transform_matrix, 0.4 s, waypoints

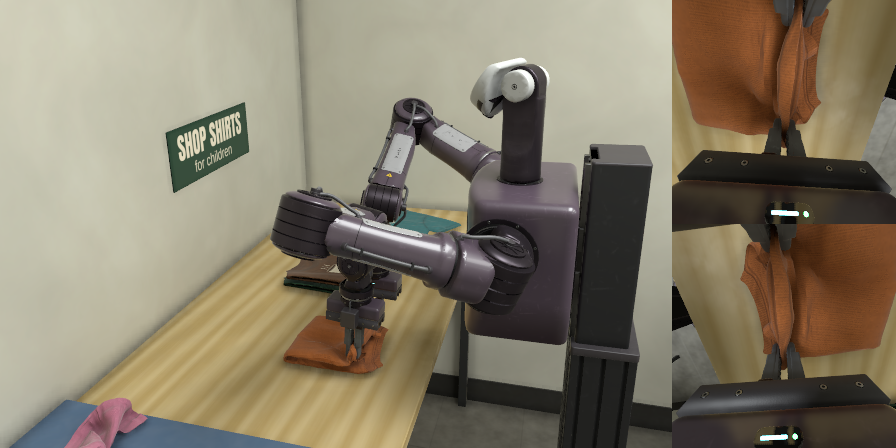R 354 -77 830, 4 0 -100, 100 -5 4, 8. L 363 51 829, 7 0 -100, -100 6 -7, 6. Base. Camera 2 1158 1539, 31 -89 -35, -95 -32 -4
right matrix: 0.049 0.998 0.036 0.354 0.999 -0.049 -0.004 -0.077 -0.002 0.036 -0.999 0.830; gripper: 0.008
left matrix: -0.058 -0.996 0.074 0.363 -0.998 0.058 -0.002 0.051 -0.002 -0.074 -0.997 0.829; gripper: 0.006
base: 0.000 0.000 0.000

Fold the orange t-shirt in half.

right matrix: 0.049 0.998 0.043 0.353 0.999 -0.049 -0.005 -0.077 -0.003 0.043 -0.999 0.817; gripper: 0.006
left matrix: -0.058 -0.996 0.064 0.363 -0.998 0.058 -0.002 0.051 -0.002 -0.064 -0.998 0.817
